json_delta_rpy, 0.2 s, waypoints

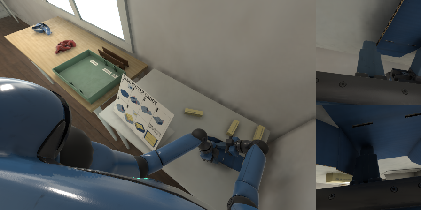R 511 -177 20, 7 61 -79, -100 9 -1, 0. L 399 -173 54, -6 -61 -79, 100 -9 0, 0. Base. Camera 93 31 861, 52 24 -82, 43 -90 0

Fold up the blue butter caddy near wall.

{"right": {"position": {"x": -1.5, "y": 0.5, "z": -4.2}, "rotation": {"roll": -0.1, "pitch": 0.6, "yaw": 0.1}}, "left": {"position": {"x": 17.7, "y": -1.9, "z": -0.3}, "rotation": {"roll": 0.1, "pitch": -0.3, "yaw": 0.1}}, "base": {"forward": -0.2, "left": 0.0, "turn_left": 0.0}}
